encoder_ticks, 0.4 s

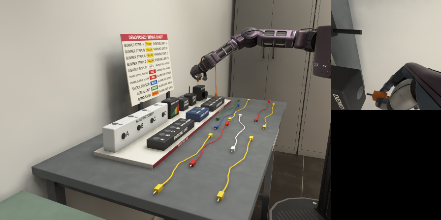R joints 99 32 -138 62 53 -77 61, 598 -436 147, -33 -70 -63, 85 -51 12, 2, tips 13 28 105, 15 48 106, 6 37 53, -8 36 47, -18 35 43. Torso joints 675. Base. Camera 896 1206 396, -6 -96 -26, -100 6 -1
3173,2416,479,2749,2656,1171,2748,2,13,28,105,15,48,106,6,37,53,-8,36,47,-18,35,43,675,0,0,2048

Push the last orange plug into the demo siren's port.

3157,2414,480,2745,2645,1174,2767,0,14,43,100,16,34,101,6,37,53,-8,36,47,-18,34,44,675,0,0,2048
